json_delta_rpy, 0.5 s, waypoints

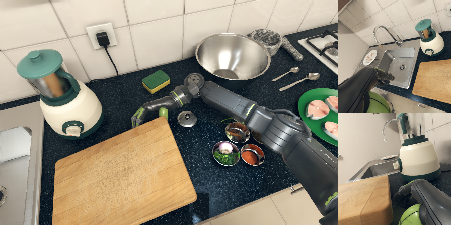R 502 -365 31, -6 83 -56, 93 25 27, 39, tips 16 19 124, 21 68 124, 4 79 125, -13 75 122, -28 72 109. L 356 -59 428, 0 0 -100, -100 0 0, 96, tips 15 12 123, 21 -106 124, 4 -106 125, -13 -107 122, -28 -104 102. Camera 289 -130 573, 28 -51 -82, -89 -45 -3

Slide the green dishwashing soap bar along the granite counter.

{"right": {"position": {"x": 10.5, "y": -1.3, "z": 0.6}, "rotation": {"roll": 0.0, "pitch": 0.1, "yaw": 0.0}, "grip": 0.26, "thumb": {"thumb_x": -2.3, "thumb_y": 2.6, "thumb_z": 0.2}, "index": {"index_x": 0.0, "index_y": 1.8, "index_z": 1.4}, "middle": {"middle_x": 0.0, "middle_y": -6.0, "middle_z": -1.0}, "ring": {"ring_x": 1.0, "ring_y": -1.2, "ring_z": -0.4}, "little": {"little_x": 0.1, "little_y": -1.4, "little_z": 0.0}}, "left": {"position": {"x": 0.8, "y": 0.2, "z": -0.2}, "rotation": {"roll": -0.1, "pitch": -0.1, "yaw": 0.0}}}
